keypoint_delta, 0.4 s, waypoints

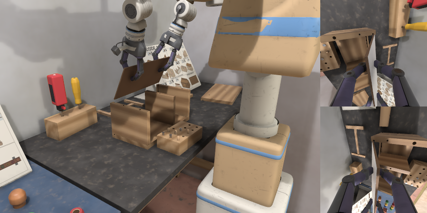R -6 210 986, -42 91 -1, 77 35 -53, 0, tips 0 -6 145, 0 8 146. L -101 208 840, -16 92 35, -77 -34 54, 0, tips 0 7 146, 0 -8 146. Base. Camera 430, 0 36 93, 100 0 0

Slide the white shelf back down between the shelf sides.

R501509498497498503497498504t500515492i500476487 L501509500497499499497499499t500485492i500525485
